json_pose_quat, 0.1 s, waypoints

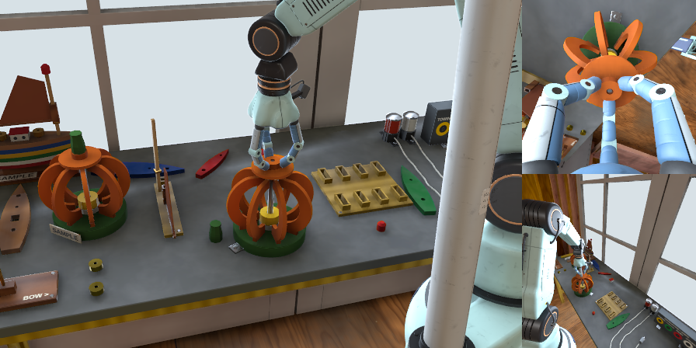R 371 176 188, 1 -3 -100, -97 25 -1, 25, tips 0 -19 147, 18 11 146, -18 11 146. Base. Camera -351 691 737, 69 -47 -55, -55 -84 3
{"arm": {"position": [0.371, 0.176, 0.188], "rotation": [0.007, 0.612, -0.791, 0.013], "gripper": 0.025, "thumb": [0.000, -0.019, 0.147], "index": [0.018, 0.011, 0.146], "middle": [-0.018, 0.011, 0.146]}, "base": [0.000, 0.000, 0.000]}

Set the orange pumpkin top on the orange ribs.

{"arm": {"position": [0.371, 0.176, 0.183], "rotation": [0.002, 0.612, -0.791, 0.012], "gripper": 0.010, "thumb": [0.000, -0.008, 0.142], "index": [0.004, 0.002, 0.139], "middle": [-0.006, 0.004, 0.141]}}
